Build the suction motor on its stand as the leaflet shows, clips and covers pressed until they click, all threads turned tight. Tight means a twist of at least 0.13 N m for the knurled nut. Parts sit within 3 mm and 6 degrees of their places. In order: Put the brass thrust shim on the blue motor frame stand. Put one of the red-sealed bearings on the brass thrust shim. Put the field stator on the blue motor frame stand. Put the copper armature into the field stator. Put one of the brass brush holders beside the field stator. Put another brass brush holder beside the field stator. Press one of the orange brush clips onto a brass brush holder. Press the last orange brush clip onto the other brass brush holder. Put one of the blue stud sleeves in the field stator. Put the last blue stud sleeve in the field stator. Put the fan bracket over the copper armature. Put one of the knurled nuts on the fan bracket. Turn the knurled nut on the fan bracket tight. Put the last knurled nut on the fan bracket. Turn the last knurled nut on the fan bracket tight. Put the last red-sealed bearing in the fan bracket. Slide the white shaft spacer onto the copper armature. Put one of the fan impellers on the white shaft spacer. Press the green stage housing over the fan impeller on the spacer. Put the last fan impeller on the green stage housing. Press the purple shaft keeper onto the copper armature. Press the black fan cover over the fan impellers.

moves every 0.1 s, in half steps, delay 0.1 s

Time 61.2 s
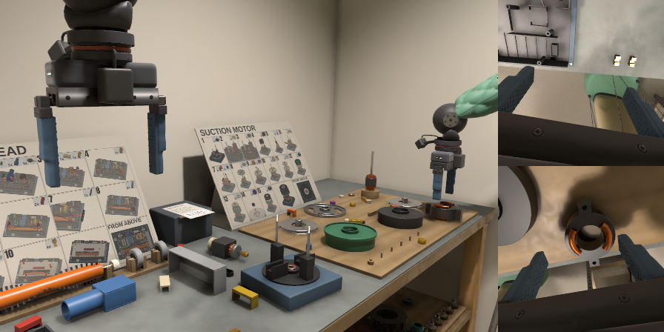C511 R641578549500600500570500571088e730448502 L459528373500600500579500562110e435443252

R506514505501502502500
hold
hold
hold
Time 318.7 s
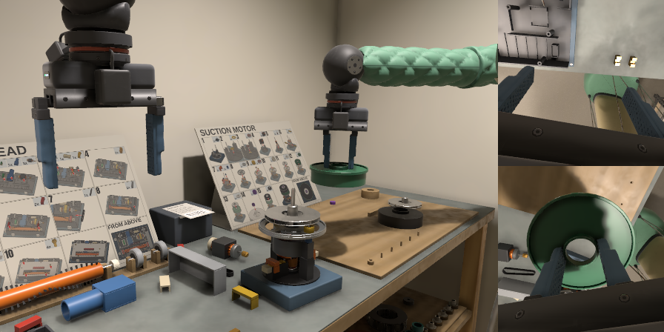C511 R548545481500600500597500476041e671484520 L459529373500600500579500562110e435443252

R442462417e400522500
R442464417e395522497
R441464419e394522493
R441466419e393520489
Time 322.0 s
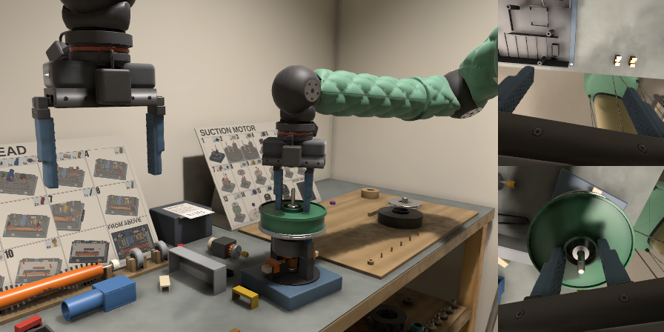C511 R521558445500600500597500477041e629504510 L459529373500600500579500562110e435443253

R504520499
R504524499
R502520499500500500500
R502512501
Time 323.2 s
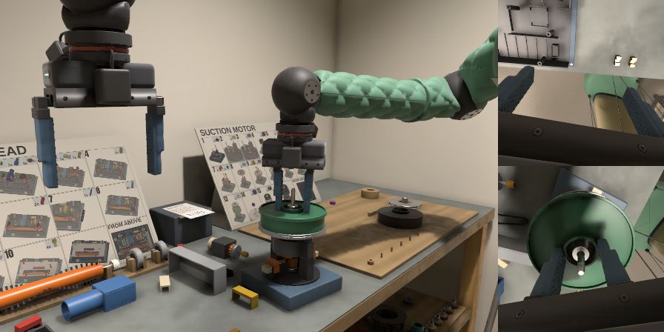C511 R521559445500600500597500476041e629505510 L459529373500600500579500562110e435443252

R502498499
hold
hold
hold
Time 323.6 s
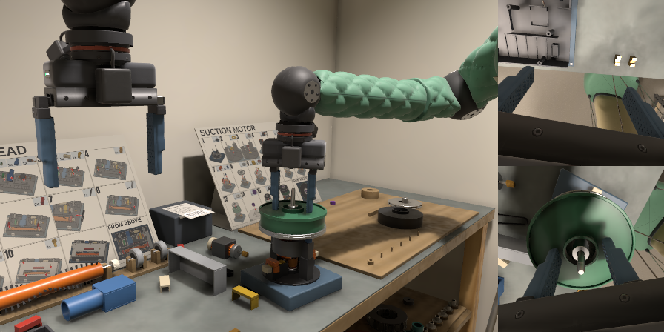C511 R521559444500600500597500476052e629505510 L459529372500600500579500562110e435443253

hold
R504482501e492488507
R507464502
R515450516
R530450533
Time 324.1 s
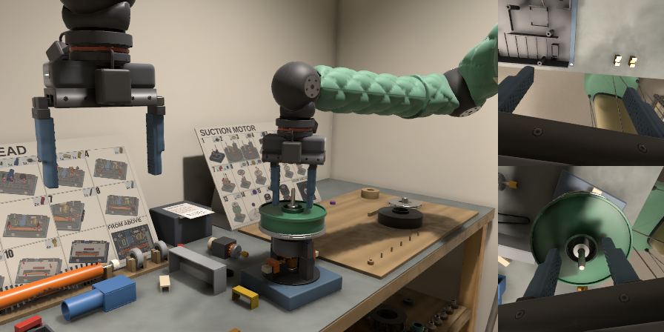C511 R521555445500600500597500476052e628503511 L459529373500600500579500562110e435443253

R548472559
R562500578500500500497e584470524
R569516588e593468521
R569516588e592470515
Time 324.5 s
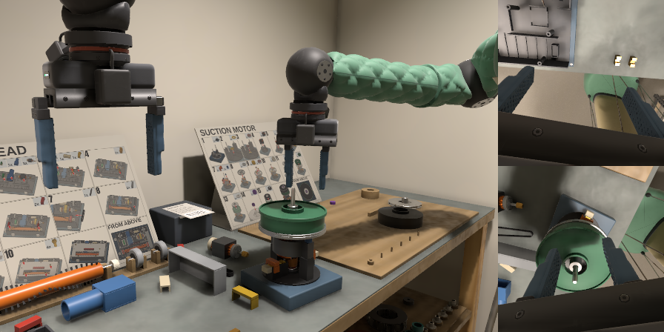C511 R529550456500600500597500476052e641497516 L459529373500600500579500562110e435443253

R569518586e590472509
R567518587e588470508
R567516587e582470503
R570518590500500500497e584468501
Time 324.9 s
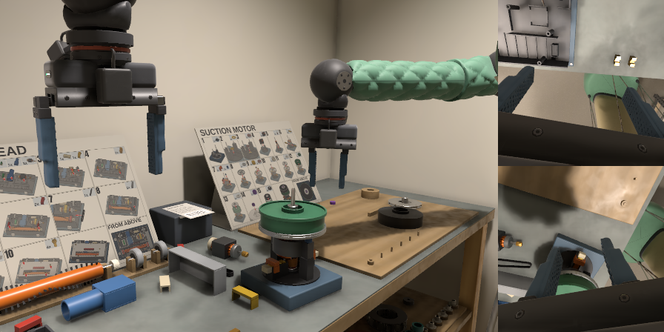C511 R543554475500600500597500477049e661491518 L459529373500600500579500562110e435443252

R570518590e580468497
R569518588e574470495
R569518588e569472493
R569518586e562472492
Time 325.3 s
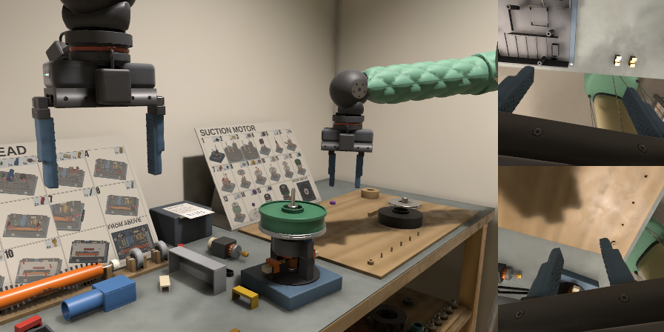C511 R557558494500600500597500477046e680483518 L459529373500600500579500562110e435443252

R572518590e560470491
R569518588500500500497e554472491
R569518586
R569518588502500499496
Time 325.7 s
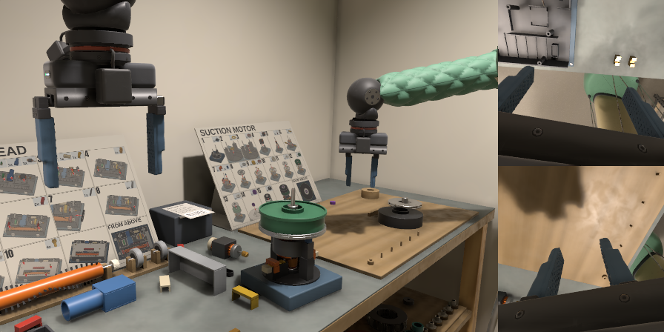C511 R571563512500600499597500477046e694477516 L459529373500600500579500562110e435443252

R569516586
R567516589
R569518588e529482492
R567518587500500500497e522480496
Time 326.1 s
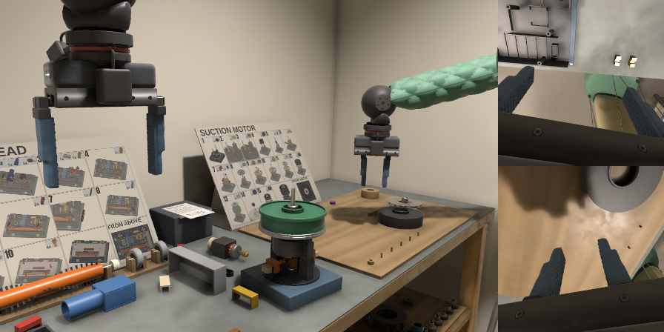C511 R585567531500600500597500477042e704472513 L459529373500600500579500562110e435443252

R569518586
R567516587
R567516587
R569516586
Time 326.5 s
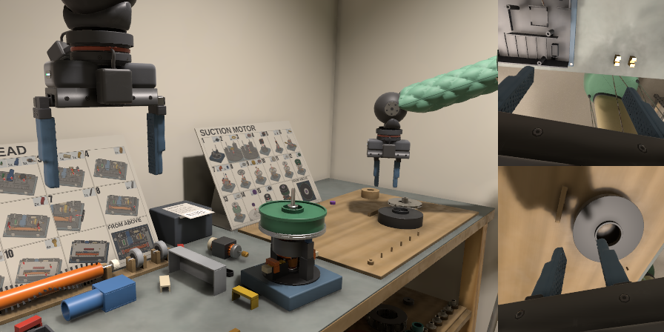C511 R599571550500600500597500477039e710468511 L459529373500600500579500562110e435443252

R569518586
R569518586501500502497e497498503
R567516587
R566514585502500499500
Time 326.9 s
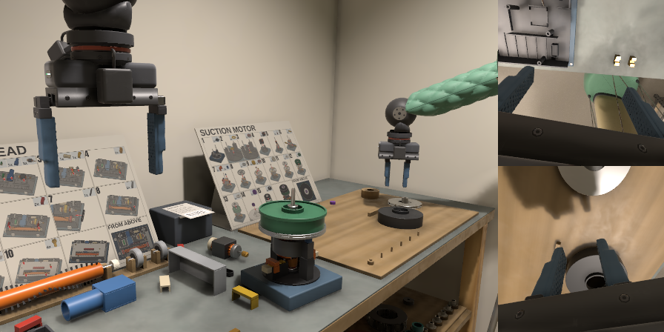C511 R613575568500600499597500477036e712467510 L459529373500600500579500562110e435443252

R560516578
R552514566
R533518541
R518520518
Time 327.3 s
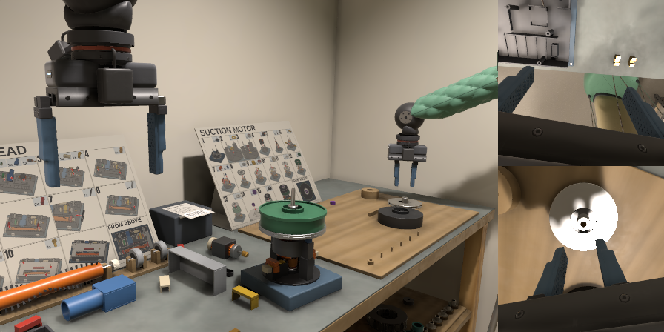C511 R625579585500600499597500477036e711468510 L459529373500600500579500562110e435443252

R506514505
hold
hold
hold
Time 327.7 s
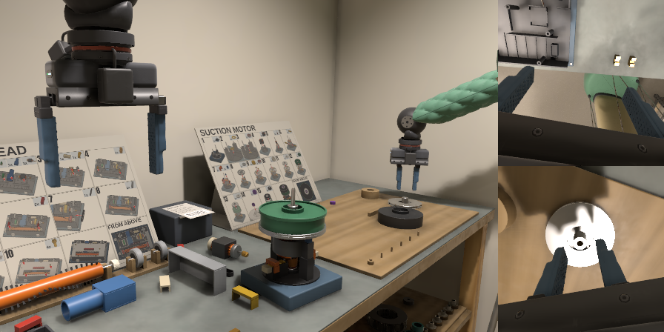C511 R628583588500600500597500477036e710470510 L459529373500600500579500562110e435443252

hold
hold
R497496497
R496496495
hold
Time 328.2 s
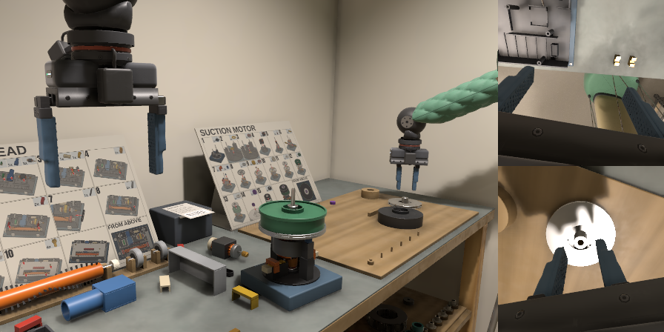C511 R627583588500600500597500477036e710470510 L459529373500600500579500562110e435443252

hold
hold
R499510498
R499524498
R501534498
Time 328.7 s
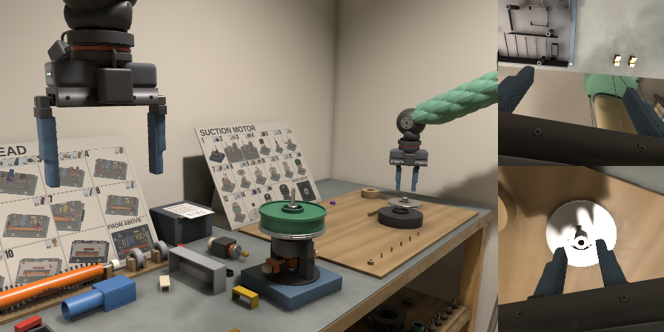C511 R627584587500600500597500477036e710470511 L459529373500600500579500562110e435443252

R504536499e473518508
R501530498e475516507
R499518498
R501510496
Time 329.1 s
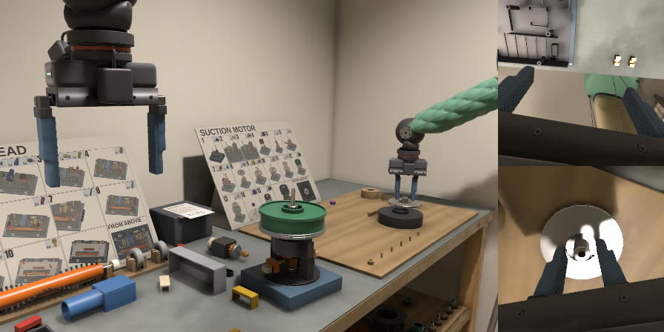C511 R627592588500600500597500477036e707473511 L459529373500600500579500562110e435443252

hold
hold
R499496498500500500464
R499496498
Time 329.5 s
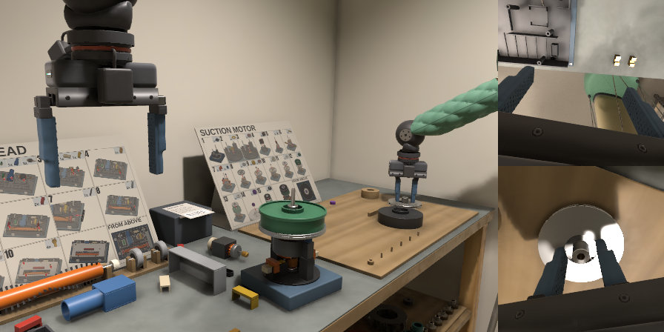C511 R627593587500600500597500477036e706474511 L459529373500600500579500562110e435443252

hold
hold
hold
hold
R501478498
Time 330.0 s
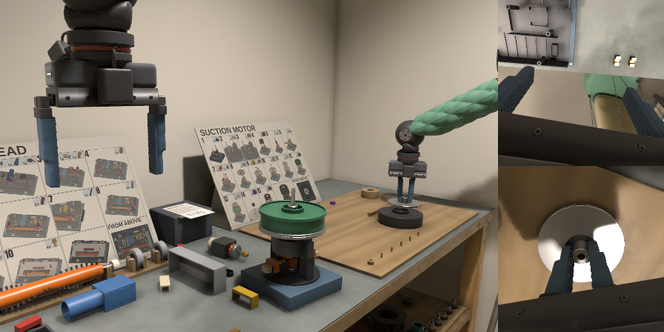C511 R627593587500600500597500477019e706474511 L459529373500600500579500562110e435443252

R498460494
R489442482
R474438462
R457446439
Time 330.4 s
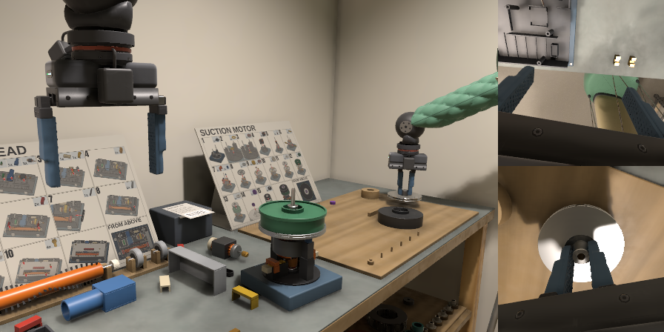C511 R625585585500600500597500477019e709471511 L459529373500600500579500562110e435443252

R439458420
R432466409e495496504
R432466409e490496507
R433468411
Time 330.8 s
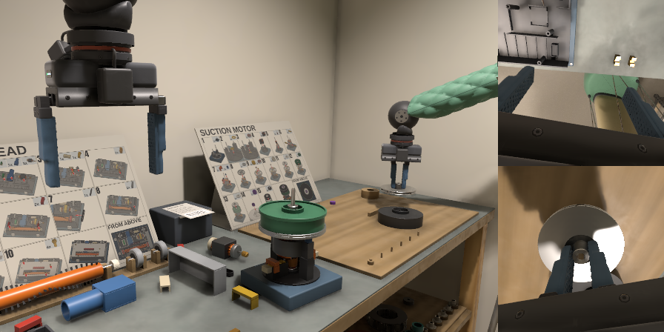C511 R613576569500600500597500477019e712468510 L459528373500600500579500562110e435443252

R433470407
R434468409
R434468409
R434468411e468512513
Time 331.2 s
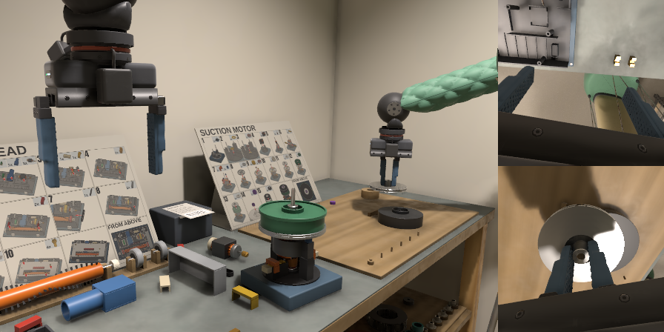C511 R599570550500600500597500477019e711468511 L459529373500600500579500562110e435443252

R434470411e467514514
R434468411e461516516
R434468411e457518517
R434468411
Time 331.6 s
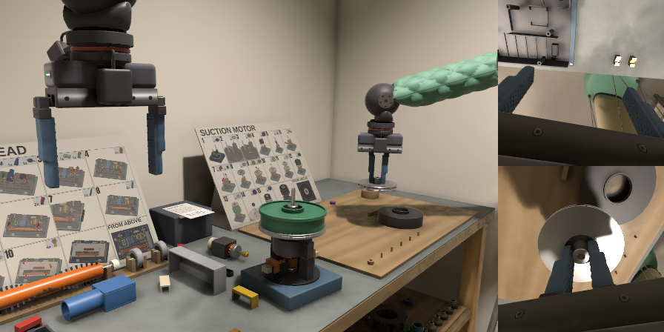C511 R585564531500600500597500477019e705470513 L459529373500600500579500562110e435443252

R434470409
R434470411
R434468409
R436468410e432524518
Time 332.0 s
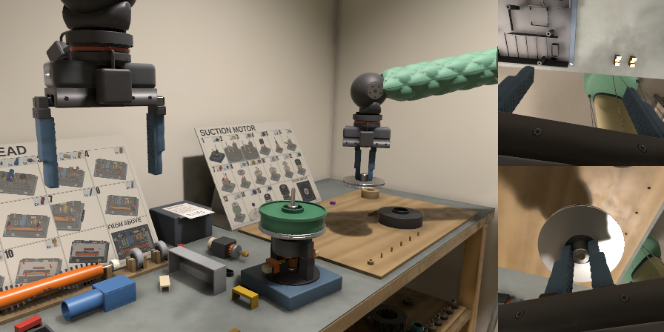C511 R571558512500600500597500477019e696475516 L459529373500600500579500562110e435443252

R434468409e424524518
R435468413e419528515
R436470408e414532512
R437470412e411532509
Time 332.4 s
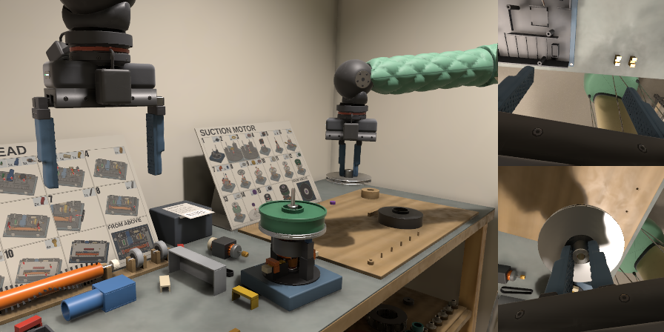C511 R557552493500600500597500477019e681480519 L459529373500600500579500562110e435443252

R437468412e406530506
R437468412e403530503
R436468408e396530501
R437470412e393528498
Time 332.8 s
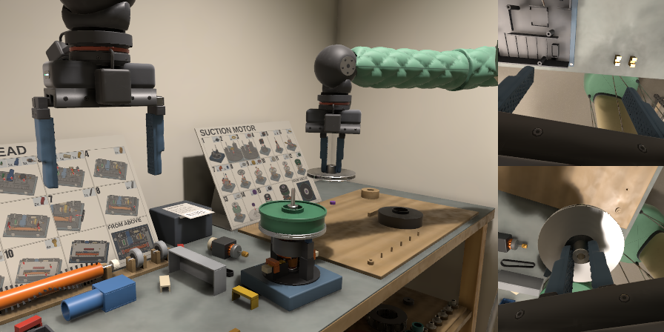C511 R543546475500600500597500477019e663486520 L459529373500600500579500562110e435443252

R436468410e388526493
R436468410e388524489
R439470413e389520484
R447474426
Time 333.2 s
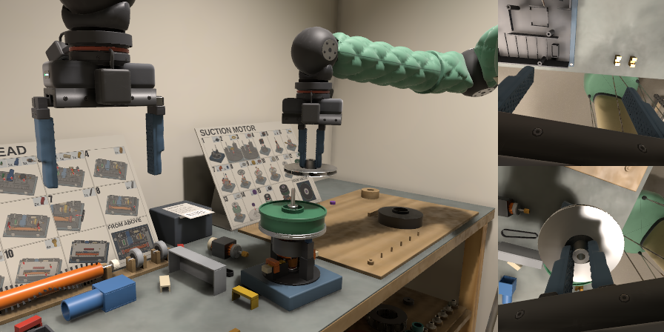C511 R529540456500600500597500477019e641491519 L459529373500600500579500562110e435443252

R457478439
R474496462
R491514482
R500524494
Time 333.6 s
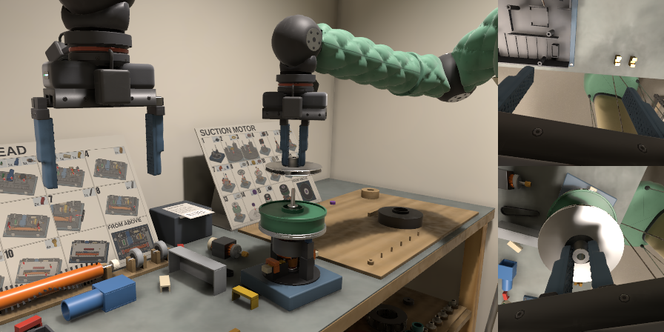C511 R520538445500600500597500477019e625495515 L459529372500600500579500562110e435443253

R504524499
R504514499
hold
R502498499
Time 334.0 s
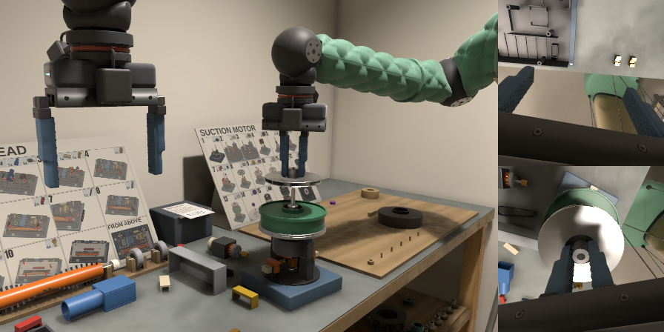C511 R520542444500600500597500477019e625497514 L459529373500600500579500562110e435443253

hold
hold
hold
R504498501
R507498502
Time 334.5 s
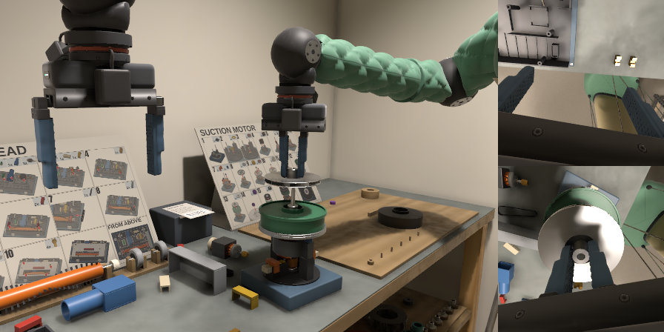C511 R520542444500600500597500477019e625497514 L459529372500600500579500562110e435443253

hold
hold
hold
R504506499
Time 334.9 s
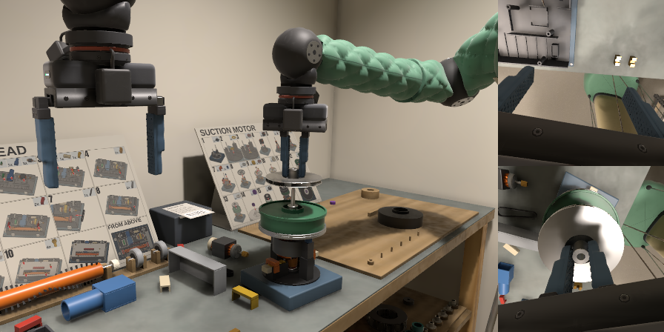C511 R521542445500600500597500477019e626497514 L459529373500600500579500562110e435443253

R504514499
R504516499
R502512499e496500499
R502514499
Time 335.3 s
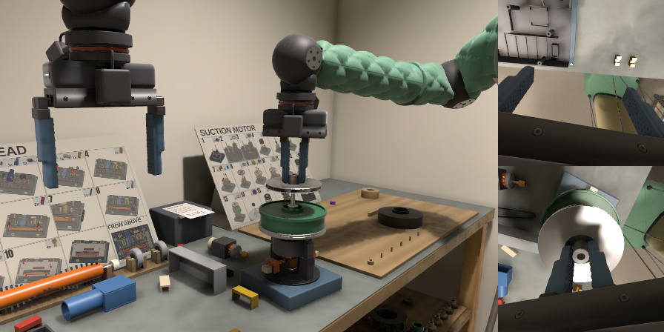C511 R521545445500600500597500477019e626499513 L459529373500600500579500562110e435443253

R502518499
R504526499
R504528499
R504524499
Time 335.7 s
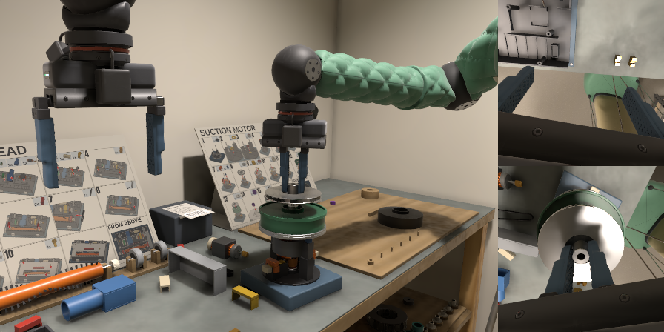C511 R521550445500600500597500477019e627500513 L459529373500600500579500562110e435443253

R502516499
R502506499
hold
R504498499
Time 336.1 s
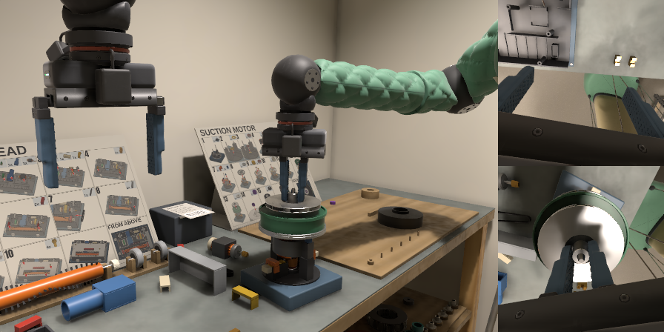C511 R521554445500600500597500477019e628502512 L459529373500600500579500562110e435443253

hold
R504498499500500500510
hold
hold
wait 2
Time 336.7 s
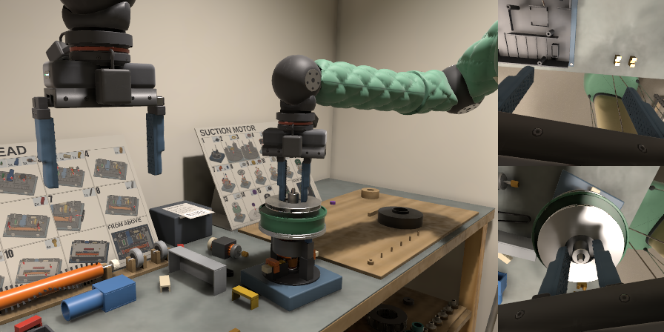C511 R521554445500600500597500477029e628502512 L459529373500600500579500562110e435443253

hold
R502482501
R504468507
R513468532e513476517
R523482558e536470523
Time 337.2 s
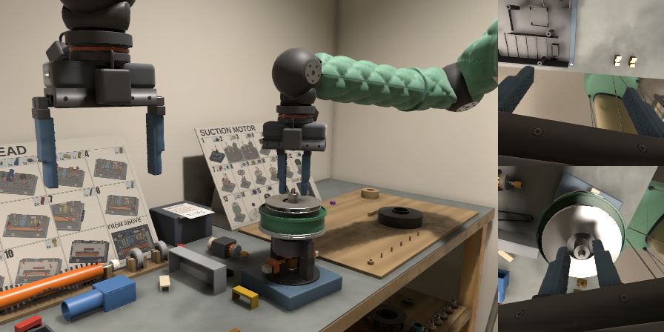C511 R521550446500600500597500477029e628501512 L459529373500600500579500562110e435443253

R532498582500498500500e557470523
R536510596e566472520
R538516603500498500500
R538516601501498502500
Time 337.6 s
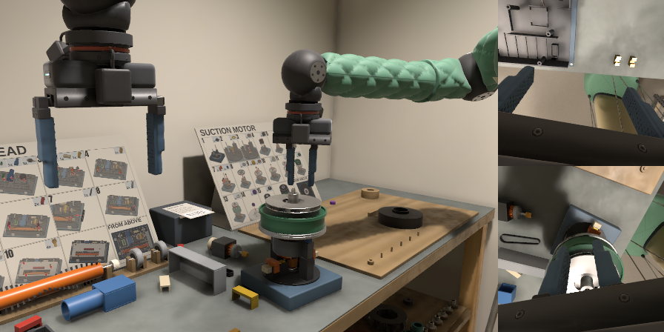C511 R527551464500600500597500478029e640494517 L459529373500600500579500562110e435443253

R538516603500496500500
R538516603e557474510
R538514601500498500500e551472510
R538516603502498501500e548474507
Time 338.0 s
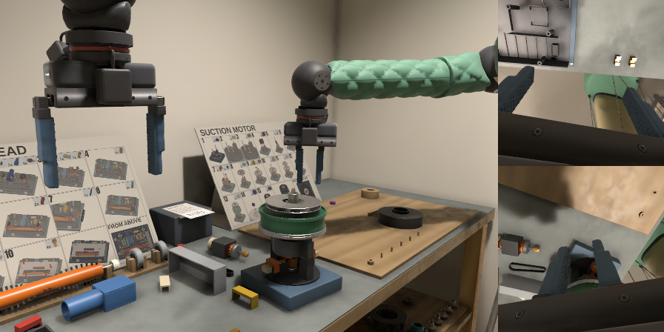C511 R534554485500600499598500480029e654489520 L459529372500600500579500562110e435443252

R538516601501496502500
R538514603
R538514601500498500500
R538516601502498499500
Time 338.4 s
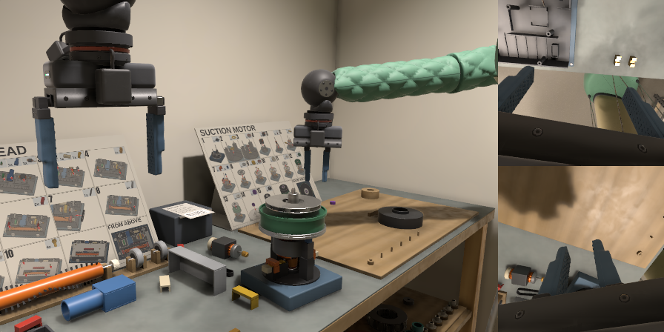C511 R542558507500600499598500482029e665484521 L459529373500600500579500562110e435443252

R538516601e520484503
R538516603500498500500e518482503
R538514601500496500500e513486502
R538514601e509492502
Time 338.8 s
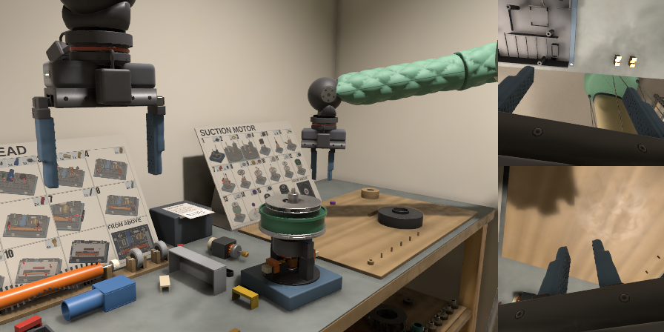C511 R549562529500600499599500484029e672480521 L459529373500600500579500562110e435442252

R538514601502498501500e505492503
R538514601502498501500
R538514601500496500500
R538516601500496500500
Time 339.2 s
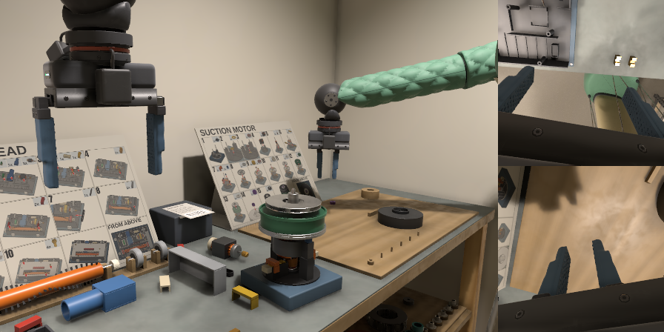C511 R556566551500600500599500486029e676478521 L459529373500600500579500562110e435443252

R537516600
R538516601502498499500
R537516600502498499500e471502506
R536520596502498501500e466504506
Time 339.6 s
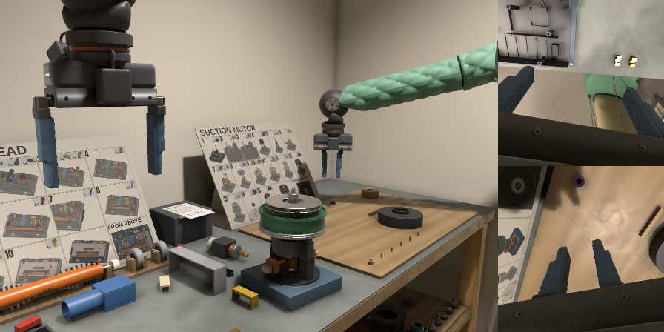C511 R564570572500600499599500488029e675478521 L459529373500600500579500562110e435443252

R529536577502498501500e461516503
R518550547500498500500e456526498
R511552522
R504538507
